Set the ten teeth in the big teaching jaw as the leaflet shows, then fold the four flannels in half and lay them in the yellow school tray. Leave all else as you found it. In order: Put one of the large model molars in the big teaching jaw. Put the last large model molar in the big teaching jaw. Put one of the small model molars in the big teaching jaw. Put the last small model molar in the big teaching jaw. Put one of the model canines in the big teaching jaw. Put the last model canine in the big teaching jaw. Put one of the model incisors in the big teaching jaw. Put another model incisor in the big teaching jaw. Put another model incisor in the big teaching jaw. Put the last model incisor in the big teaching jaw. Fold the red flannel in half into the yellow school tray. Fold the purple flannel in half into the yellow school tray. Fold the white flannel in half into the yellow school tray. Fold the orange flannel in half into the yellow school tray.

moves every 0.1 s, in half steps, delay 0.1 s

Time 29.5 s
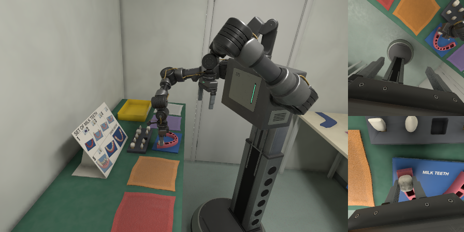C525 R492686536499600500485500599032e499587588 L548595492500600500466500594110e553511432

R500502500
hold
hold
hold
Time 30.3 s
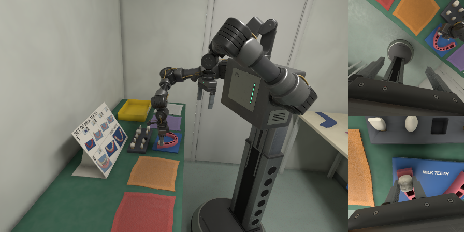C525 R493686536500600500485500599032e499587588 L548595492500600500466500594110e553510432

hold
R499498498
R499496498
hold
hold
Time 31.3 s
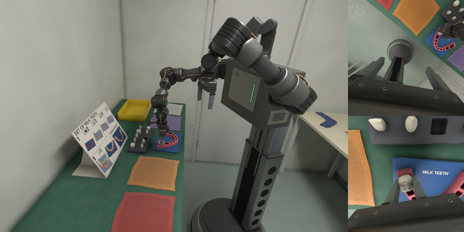C525 R492686536500600500485500599032e499586588 L548595492500600500466500594110e553510432

R500504500e499500496
R500504500
hold
hold
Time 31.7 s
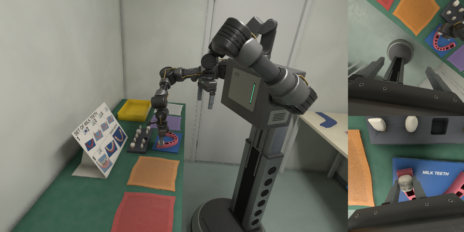C525 R492686536500600500485500599032e498586587 L548595492500600500466500594110e553510432

R502504499500500500518
hold
hold
hold
hold
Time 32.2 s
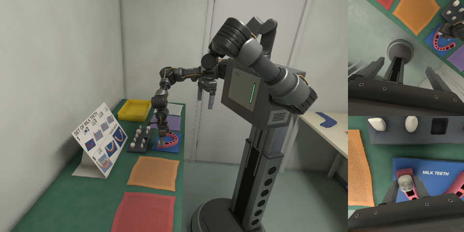C525 R492687535500600500485500599049e498586587 L548595492500600500466500594110e553511432

hold
R500492500
R500478500
R500468500
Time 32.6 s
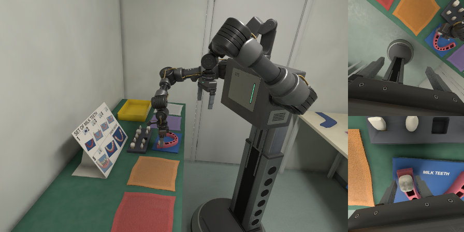C525 R492686535500600500485500599050e498586587 L548595492500600500466500594110e553511432

R501464502
R501464502
R500462500
R497466503500496500500
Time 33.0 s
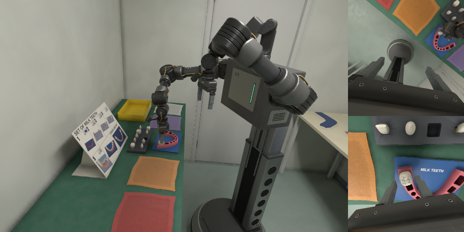C525 R492679536500600500485500599050e498582589 L548595492500600500466500594110e553511432

R492472506500490500500
R486482511500484500500
R481486515502480499500
R477490519502476499500
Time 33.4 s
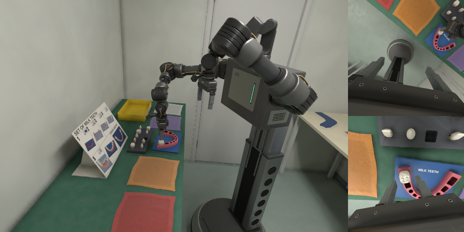C525 R491675537500600500478500598050e498579590 L548595492500600500466500594110e553511432

R474490521500474500500
R470492524500472500500
R467492526500472500500
R464494529500470500500e502482512
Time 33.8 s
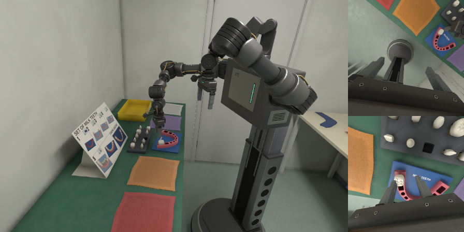C525 R486673541500600500461500592050e498577593 L548595492500600500466500594110e553511432

R463496530500468500500
R462496533500466500500
R460496533500466500500
R459496535500464500500
